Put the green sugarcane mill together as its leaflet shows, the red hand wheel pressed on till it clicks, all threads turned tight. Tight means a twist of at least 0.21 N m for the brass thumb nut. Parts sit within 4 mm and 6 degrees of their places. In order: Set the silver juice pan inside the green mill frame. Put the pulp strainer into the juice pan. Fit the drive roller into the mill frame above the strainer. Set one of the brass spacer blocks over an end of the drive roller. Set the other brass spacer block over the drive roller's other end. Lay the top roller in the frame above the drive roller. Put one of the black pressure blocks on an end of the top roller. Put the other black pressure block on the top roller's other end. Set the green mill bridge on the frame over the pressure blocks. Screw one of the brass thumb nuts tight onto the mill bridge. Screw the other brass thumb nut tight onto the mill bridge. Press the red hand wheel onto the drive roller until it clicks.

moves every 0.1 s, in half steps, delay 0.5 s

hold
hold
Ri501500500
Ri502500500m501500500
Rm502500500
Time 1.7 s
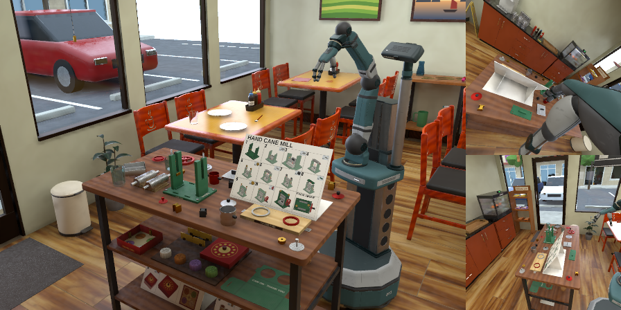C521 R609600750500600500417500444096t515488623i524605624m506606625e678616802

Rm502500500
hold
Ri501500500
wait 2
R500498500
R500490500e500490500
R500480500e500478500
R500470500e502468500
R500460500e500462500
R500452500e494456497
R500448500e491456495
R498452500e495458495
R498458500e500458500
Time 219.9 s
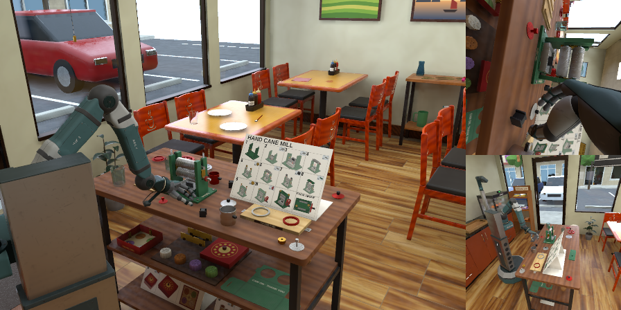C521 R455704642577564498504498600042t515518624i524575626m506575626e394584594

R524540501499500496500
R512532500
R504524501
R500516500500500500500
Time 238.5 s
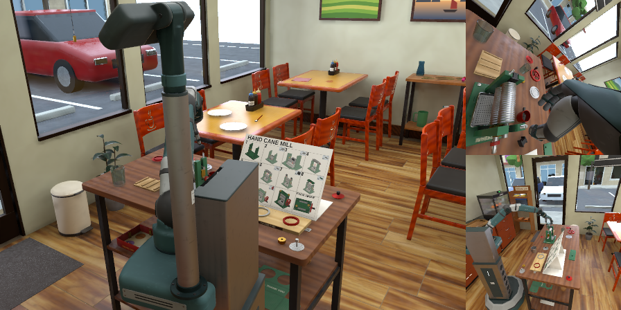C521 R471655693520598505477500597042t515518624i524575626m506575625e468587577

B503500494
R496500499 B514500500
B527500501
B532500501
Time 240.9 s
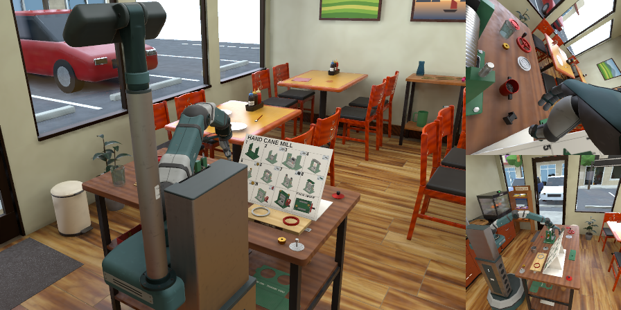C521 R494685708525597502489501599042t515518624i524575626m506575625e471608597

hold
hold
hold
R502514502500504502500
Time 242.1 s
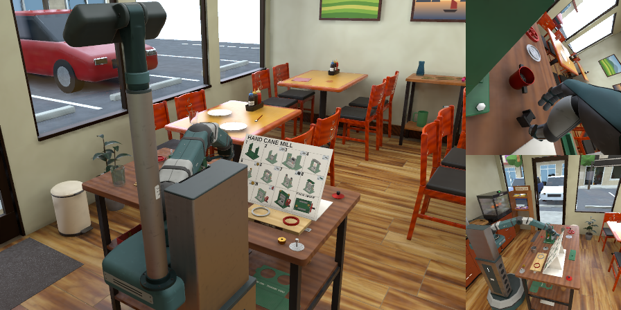C521 R495708711521598501494500600042t515518624i524575626m506575625e473623602

hold
R500500500500502500500
Rt500506500i500494500m500494500
R500500500500500500500t500512500i500488500m500488500
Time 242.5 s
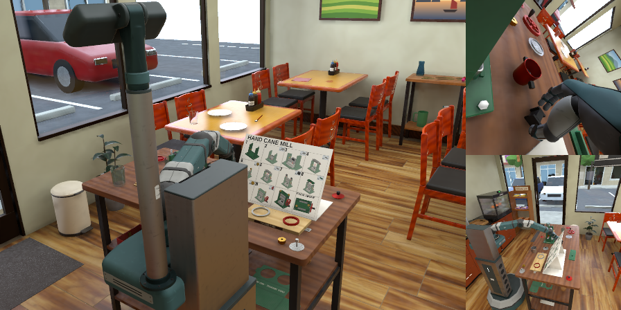C521 R496716712520598501495500600042t515518624i524575626m506575625e473630603

Rt500512500i500488500m500488500
Rt500510500i500494500m500494500
Rt501499500
Rt501508498i499495499m500496498
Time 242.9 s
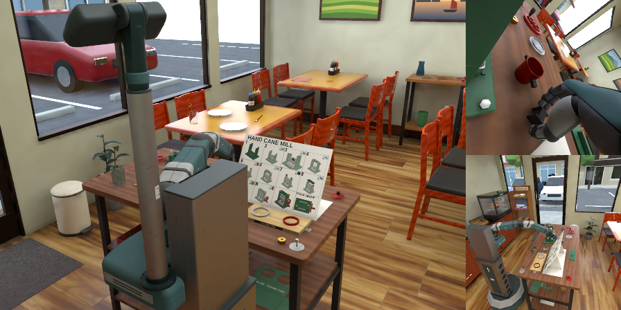C521 R496716712520598501496500600040t515519624i524574626m506574625e473630603

Rt502516495i499490497m499491496
Rt503523492i498488496m499489495
hold
Rt503523492i498487496m500488496
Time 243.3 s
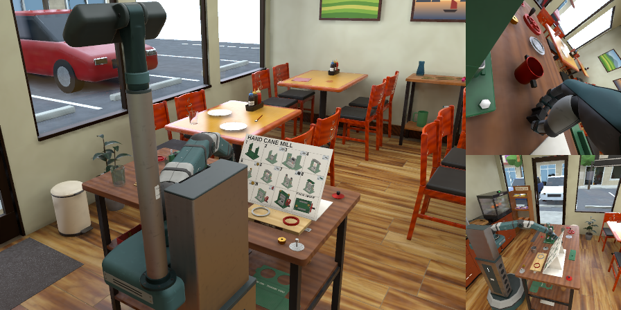C521 R496716712520598501496500600024t514527625i524566626m507566626e473630603

hold
hold
hold
R500484500
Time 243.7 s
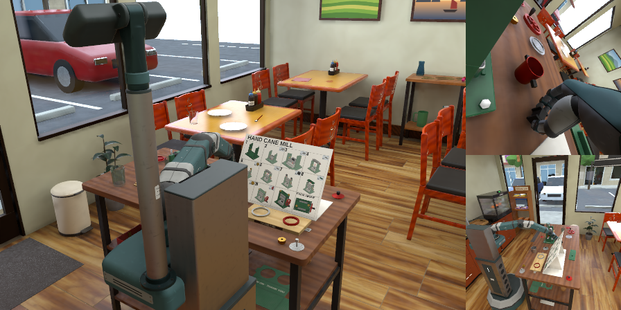C521 R496717712520598501496500600021t515528624i524565626m506564625e473630603

R500466500
R500446500
R498436498
R498432500
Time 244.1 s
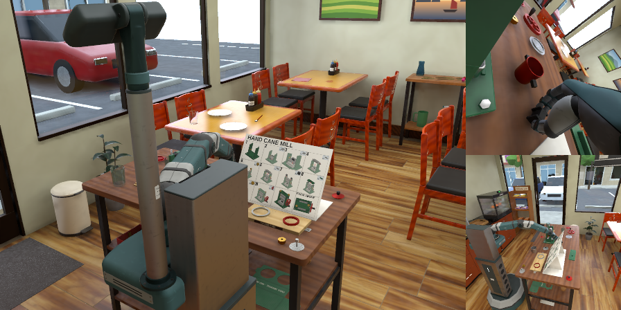C521 R496717712520598501496500600021t515528624i524564626m507564626e473630603

R500436500
R500438500
R500442500
R500444498
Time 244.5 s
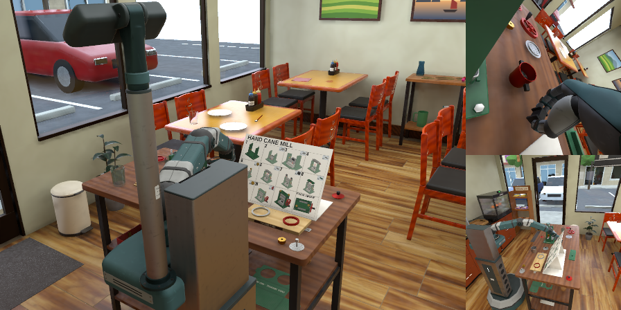C521 R496707712520598501496499600021t515528624i524564626m507564626e473623602

R500442500
R498430500
R492418497
R475408493500498500500
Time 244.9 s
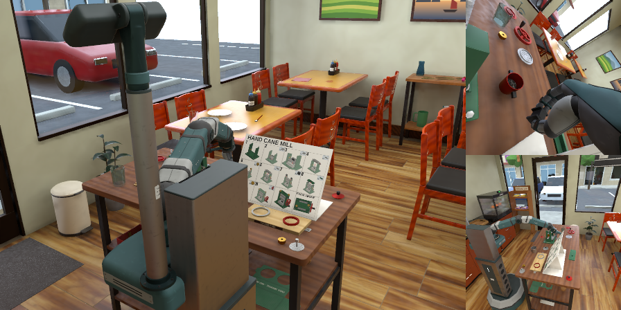C521 R496694712520598501496499600021t515528624i524564626m507564626e472616600

R455410488500494500500
R432428481498490500500
R412454476498488500500
R404478475500486500500
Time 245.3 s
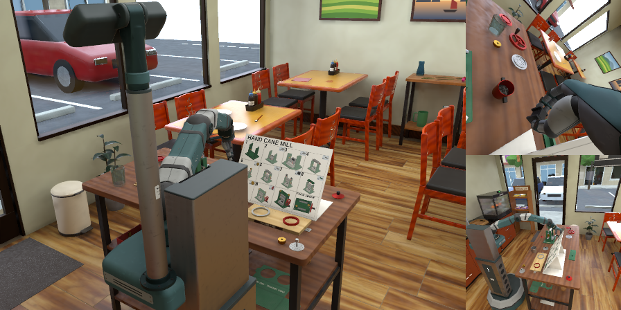C521 R495679712520598501496499600021t515528624i524564626m507564626e472609597

R408494476500488500500
R416502477498488500500
R420504479498488500500
R422506481500488500500
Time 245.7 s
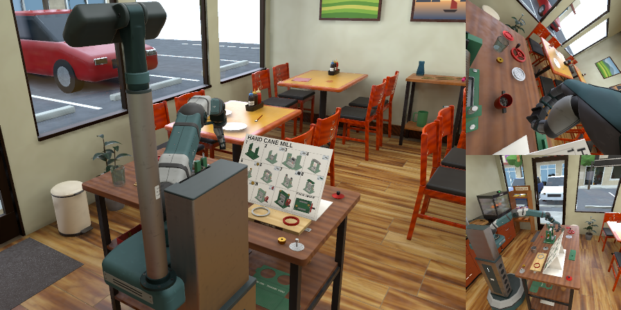C521 R482664708520598503489500599021t515528624i524564626m507564626e466597592

R424504482500490502500
R424506480500490502500
R424504480500488500500
R424504480500488500500
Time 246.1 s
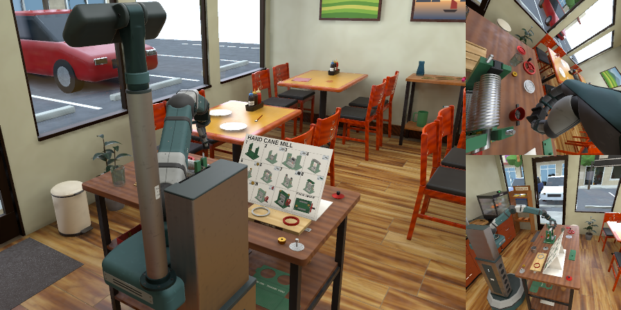C521 R464664703520598504480500598021t515528624i524564626m507564626e459590588

R424504480500488500500
R424504480498488500500
R422506479498488500500
R424504480500488500500
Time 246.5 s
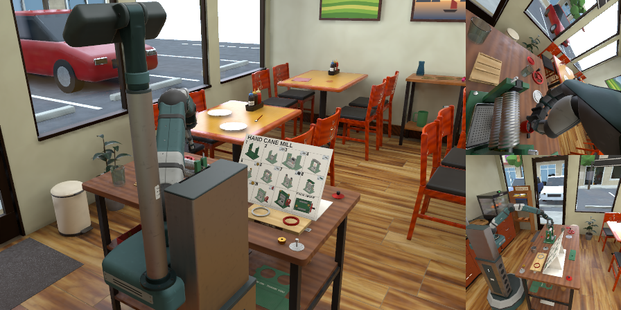C521 R448665699519598506472499596021t515528624i524564626m507564626e453586585

R424504480500488500500
R424504480500488500500
R422506479500488500500
R416508479500488500500
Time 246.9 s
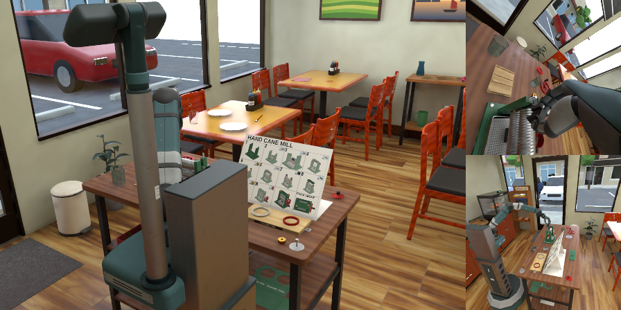C521 R433666695518598507463500593021t515528624i524564626m507564626e447585583

R410512476500486500500
R406528475500484500500
R408546476500486500500
R422570479500488502500
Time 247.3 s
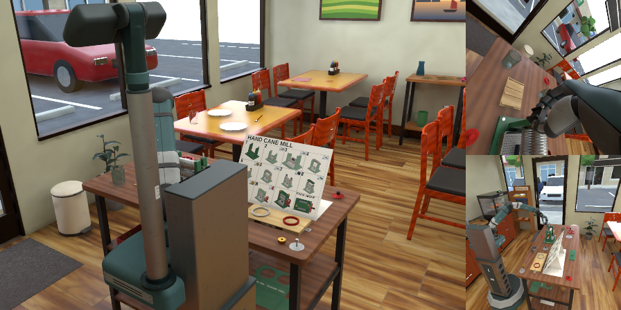C521 R417667691518598509455500589021t515528624i524564626m507564626e442584581

R442588484500492500500
R467594490500494500500
R484592496
R494582497
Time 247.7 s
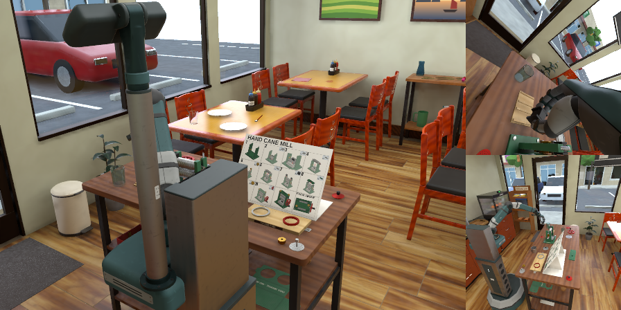C521 R398672686516598511445500584021t515528624i524564626m507564626e434586581

R496572497
R498566500
R500564500
R500558500
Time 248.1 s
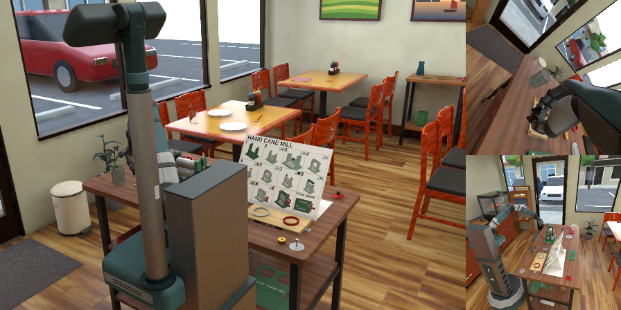C521 R390692684516598511441500581021t515528624i524564626m507564626e429594586

R500548500
R500528500
R500512500
hold
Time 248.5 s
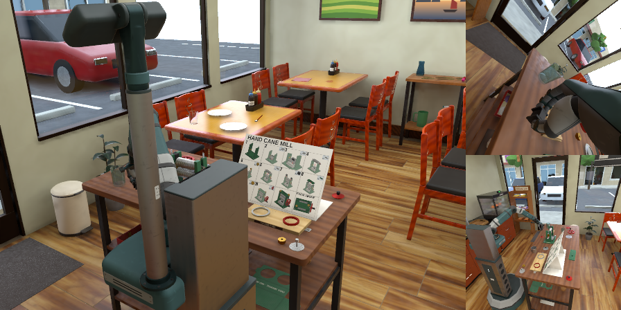C521 R390706684516598511442500581021t515528624i524564626m507564626e427602590

hold
hold
R500504498
R498512498502498500500
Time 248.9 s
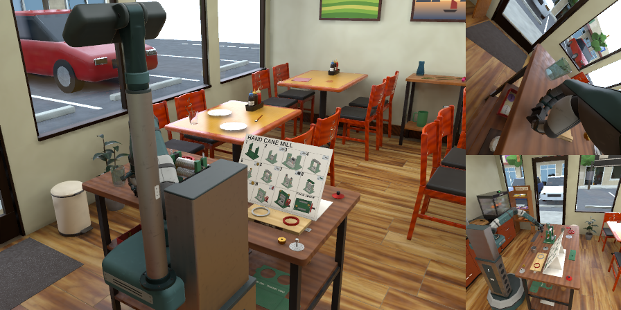C521 R390713684516598512442500581021t515528624i524564626m507564626e427606592

R498516498
R500516498502498500500
R500510498
R500506500
hold
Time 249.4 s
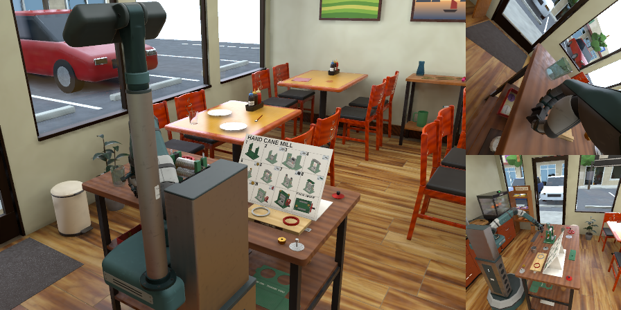C521 R390715684516598512441499581021t515528624i524564626m507564626e427607593

hold
Rt501517495i499491497m499491496
Rt500506499i500497499m500497499
Rt500499500i500501500m500501500
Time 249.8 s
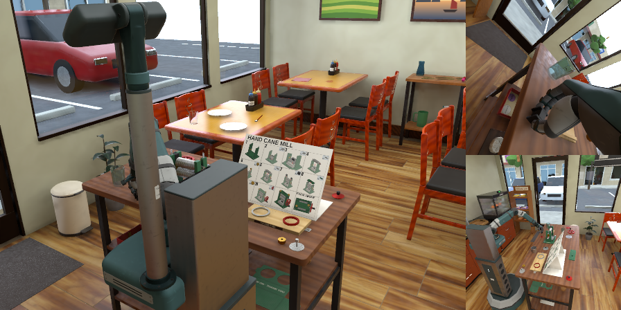C521 R390717684516598513441499580022t515527624i524564625m507564625e426608593

Rt500497500i500503500m500503500
Rt500495500i500505500m500505500
Rt500490500i499511500m500512500
Rt500493500i500509500m500510500
Ri500505500m499506500
hold
Rt501500500
hold
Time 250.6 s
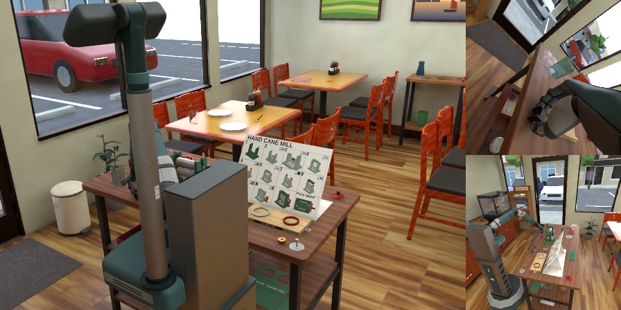C521 R390717684516598513441499580033t515522624i524570626m507570626e426608593

hold
R500482500
R500462500
R500442498
R500432498
R500440500
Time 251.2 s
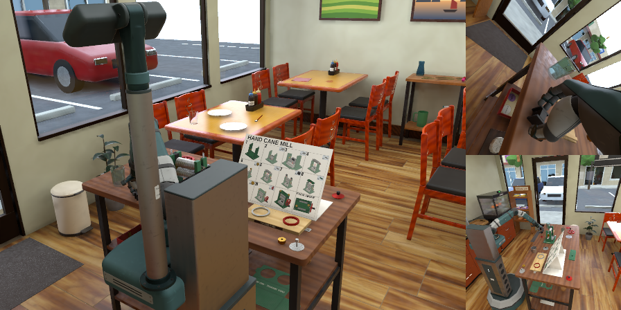C521 R390717684516598513441499580043t515518624i524575626m506576626e426608593

R504456499500498498500
R522466487503498496500
R544470472507496495500
R567482454509496493500
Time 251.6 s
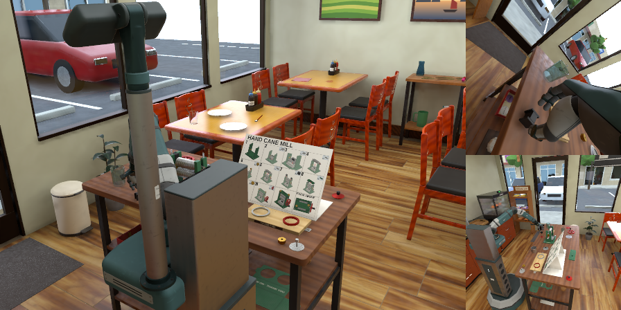C521 R390706684516598514441498580043t515518624i524575626m506576626e427601590

R580498444511496491500
R587508441512496489500
R591508442510496487500
R591508442510496487500
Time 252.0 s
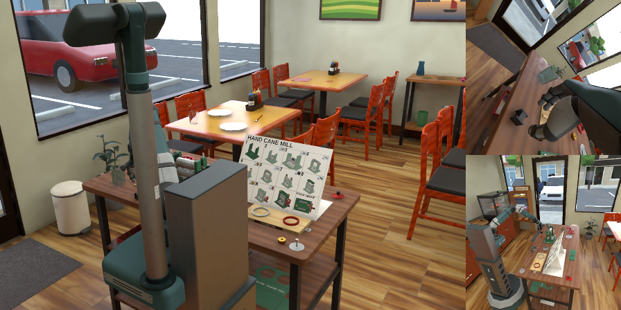C521 R394698681517597516439498579043t515518624i524575626m506576626e430593586

R591508442512496487500
R591508442510498487500
R591508442510500485500
R591508442510500485500
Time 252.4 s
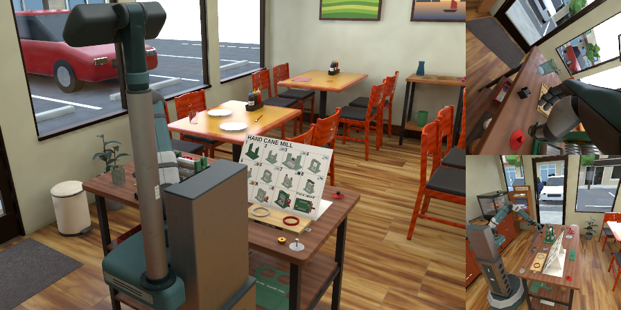C521 R412698669523594525436495577043t515518624i524575626m506576626e437583579

R591510442510502485500
R590510444508504485500
R592508444508504485500
R590508444508506483500
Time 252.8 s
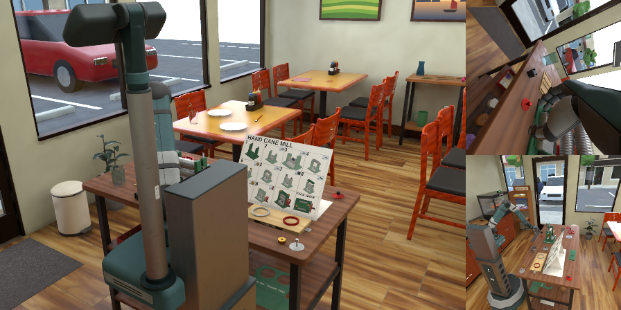C521 R430700656531589533435495575043t515518624i524575626m506576626e444577575

R586508445508506483500
R570508457506506487500
R553506469503506490500
R533504482503504494500
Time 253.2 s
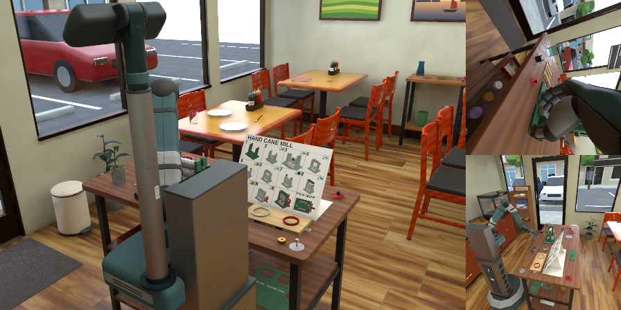C521 R449701644541582539435496576043t515518624i524575626m506576626e451574572

R517502490501502496500
hold
hold
hold
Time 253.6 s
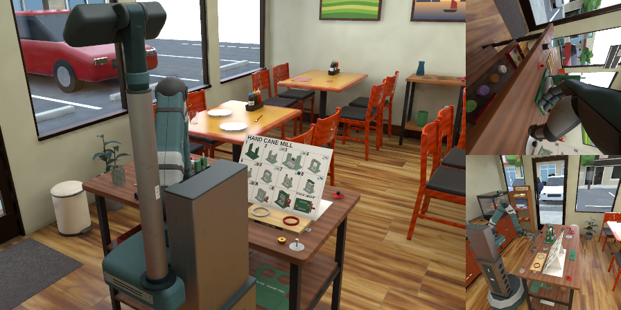C521 R463702635550576541438498579043t515518624i524575626m506576626e457574572

hold
B502500501
B509500503
B520500505
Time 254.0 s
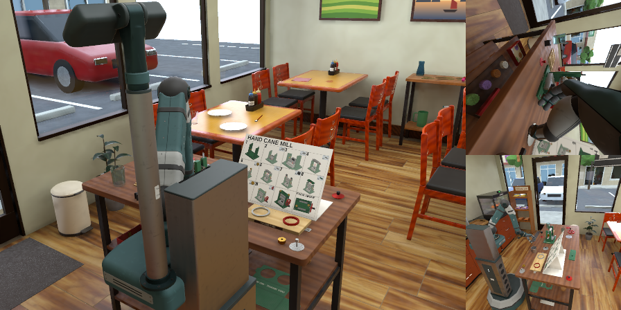C521 R466702633551575541439499579043t515518624i524575626m506576626e458574572

B530500508
B539500510
B548501513
B555501515
B561501516
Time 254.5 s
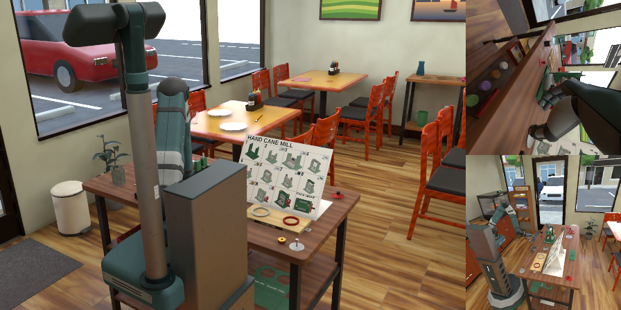C521 R462702635551575541438499579043t515518624i524575626m506576626e454574574

B565501516
B569501517
B570501517
B569501518
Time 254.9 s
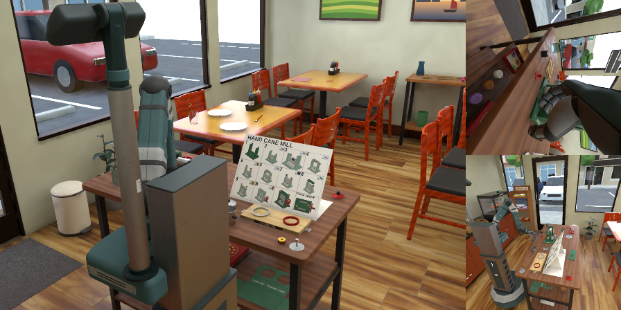C521 R441702646549575543435499576043t515518624i524575626m506576626e435574584

B567501518
B563501517
B558501515
B551501513
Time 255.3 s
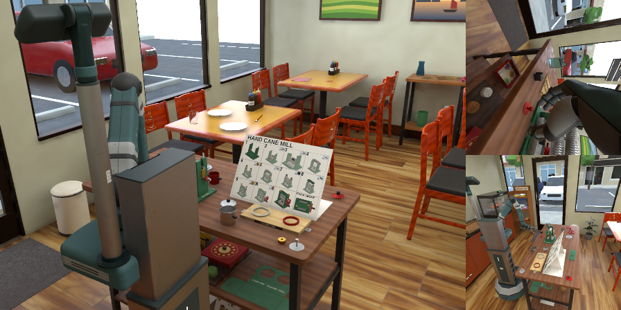C521 R410702659547575546432499573043t515518624i524575626m506576626e408574598

B544501510
B535500508
B525500505
B514500504
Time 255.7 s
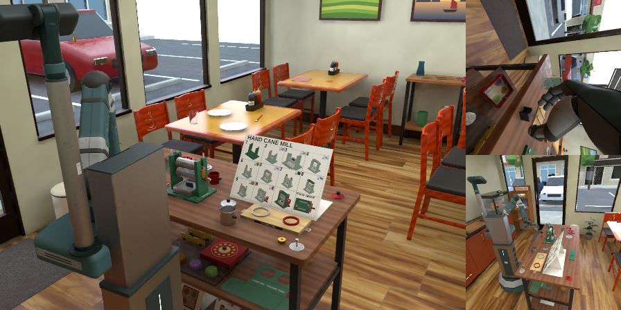C521 R379703671545575548428499569043t515518624i524575626m506576626e381574609

hold
hold
hold
hold
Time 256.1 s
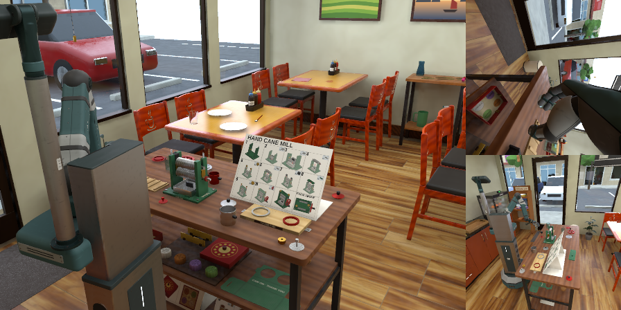C521 R362703677544575549426499568043t515518624i524575626m506576626e365574615

R512500500500504500500
R530500500500508500500
R552500501500512500500
R568500501500516500500
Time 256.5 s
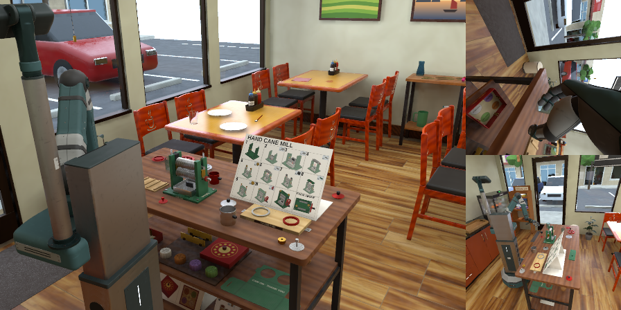C521 R361702677544575549426499567043t515518624i524575626m506576626e364574615

R575500500500518500500
R573500500500518498500
R559502500500514498500
R540502501500510500500
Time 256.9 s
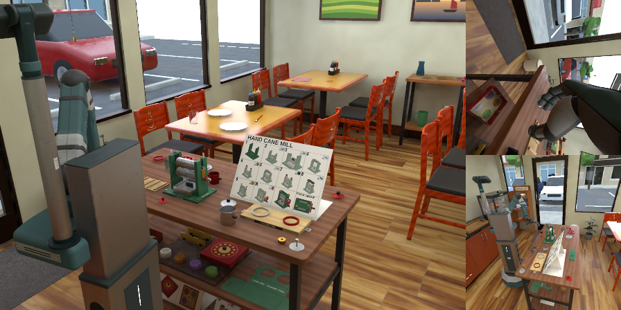C521 R367702677546575547430499571043t515518624i524575626m506576626e366574616

R524500501500506500500
R512498500
hold
R502500500
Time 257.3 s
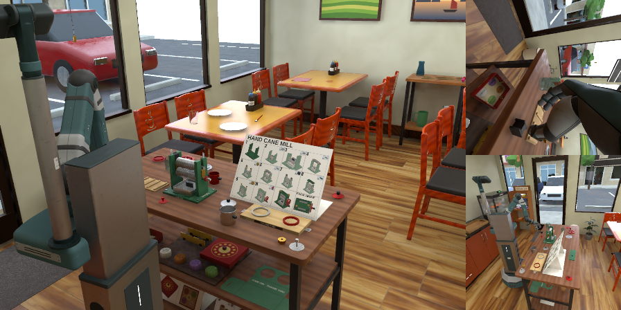C521 R381703677552575541439499579043t515518624i524575626m506576626e373575616

hold
hold
R507510507500500498500
R514522516500502498500
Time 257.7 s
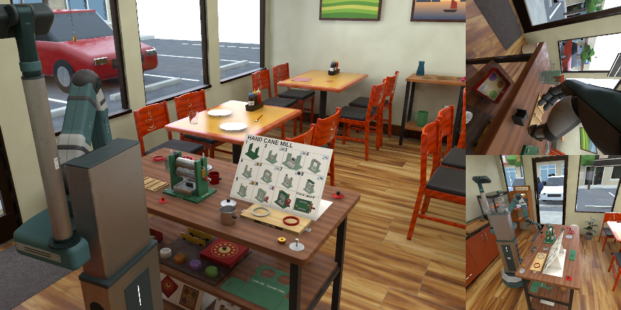C521 R384703677553575540441499581043t515518624i524575626m506576626e374575616

R521534525
R523540527500502498500
R517542521500502498500
R510538513
R505532507
R502522502
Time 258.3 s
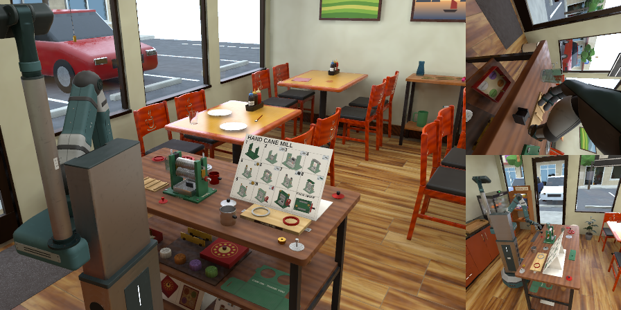C521 R386706679554575539442500581043t515518624i524575626m506576626e376579620

R500512500
R500506498
hold
R500500500
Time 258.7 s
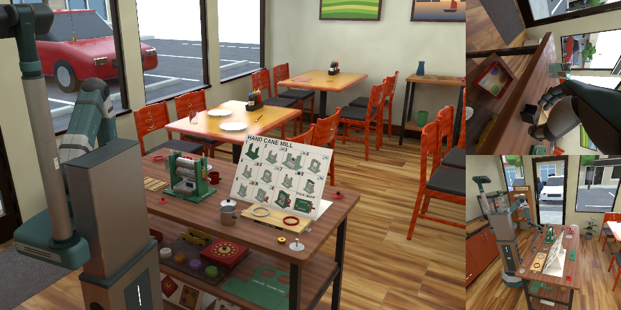C521 R389714683555574538443500582043t515518624i524575626m506576626e378586628

Rt500506500i500493500m500493500
Rt500512500i500487500m500487500
Ri500487500m500487500
Rt500510500i500493499m500494499
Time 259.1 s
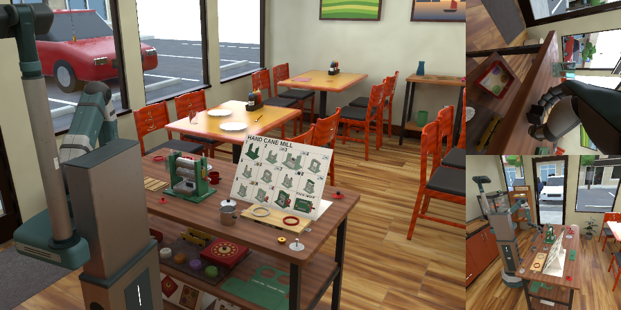C521 R389717683555574538443500582043t515518624i524575626m506576626e378588629

Rt500499500i499498499
Rt501509497i499495498m500496497
Rt502517494i498491497m500491496
Rt502524492i498489497m500490496
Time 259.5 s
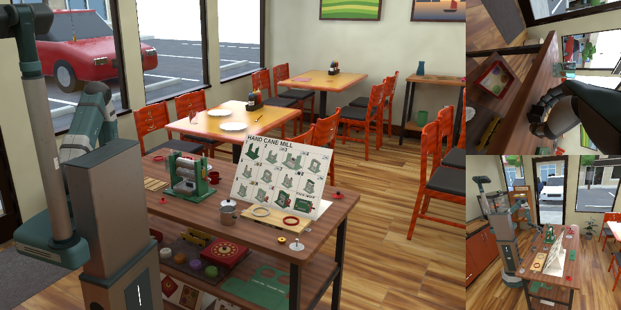C521 R389717683555574538443500582024t515526624i524565626m506566626e378588629

Rt502522493i498488497
Rm499489496
hold
Rt502522493
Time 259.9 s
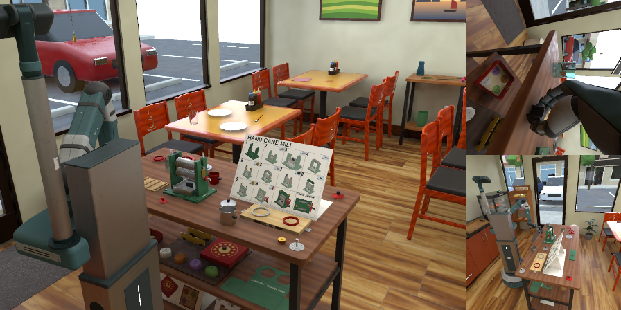C521 R389717683555574538443500582022t515527624i524564625m506564625e378588629

hold
R500498500
R500484500
R498468500
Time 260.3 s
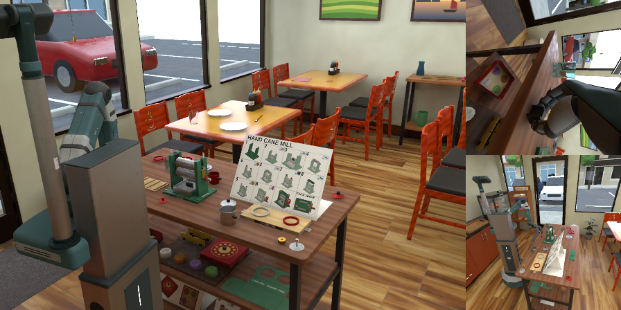C521 R389717683555574538443500582021t515527624i524563626m506564625e378588629

R487448504500496500500
R470436512500492500500
R446438525500486500500
R425448534500482500500
R412454541500480500500
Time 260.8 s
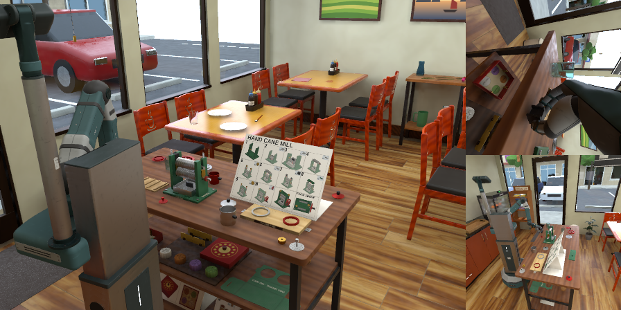C521 R389713683555574538443500582021t515527624i523563626m506564625e377585627

R408452542500480500500
R406452542500480500500i499488496m500491497
R404452542500480500500
R404452542500482502500
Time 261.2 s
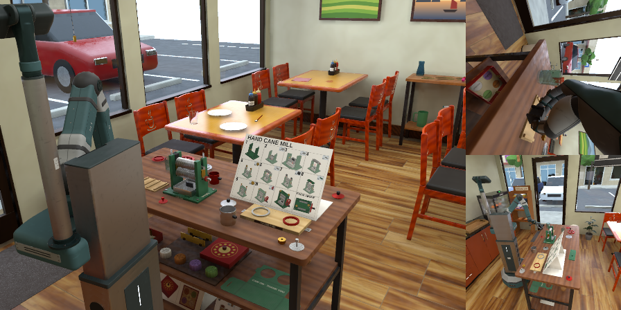C521 R379701688552574543436500576021t515527624i523563626m506564625e372576618

R404450542500482502500
R404452542500482500500
R404452542500484500500
R404452542500484502500
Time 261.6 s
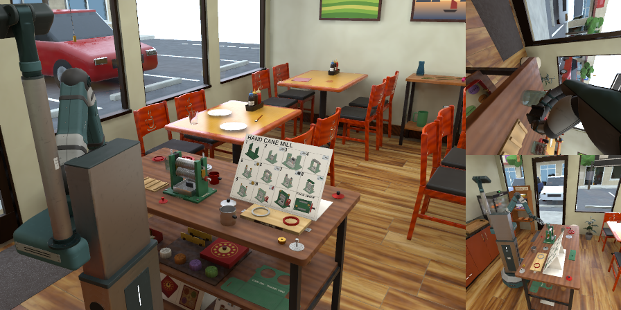C521 R360691698545574550425501566021t515528624i524563626m506564625e364572612

R404452540500486502500
R406452540502486500500
R406452542502486500500
R406452542500488500500
